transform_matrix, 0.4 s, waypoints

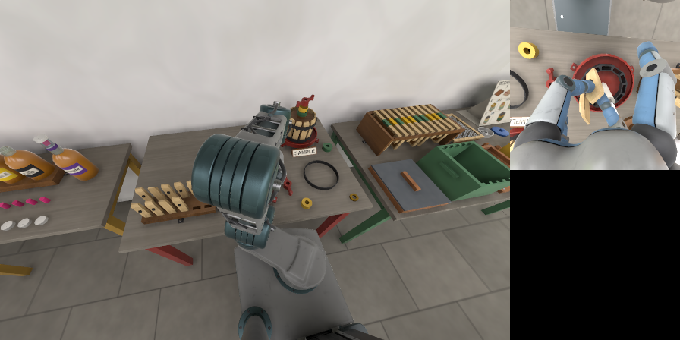R 355 38 206, -9 9 -99, 68 73 1, 6, tips 0 -13 156, 97 0 156, 0 12 157, -99 0 156. Base. Head -12 54. Camera 12 148 761, 58 -12 -81, -21 -98 0
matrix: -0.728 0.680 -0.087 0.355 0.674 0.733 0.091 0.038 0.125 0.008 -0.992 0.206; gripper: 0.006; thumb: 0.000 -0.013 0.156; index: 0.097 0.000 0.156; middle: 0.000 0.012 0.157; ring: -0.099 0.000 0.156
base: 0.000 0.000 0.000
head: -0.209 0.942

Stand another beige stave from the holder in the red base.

matrix: -0.839 0.534 -0.099 0.383 0.530 0.845 0.064 0.023 0.118 0.001 -0.993 0.194; gripper: 0.000; thumb: 0.000 -0.001 0.149; middle: 0.000 -0.008 0.144; ring: -0.098 0.000 0.156
base: 0.000 0.000 0.001
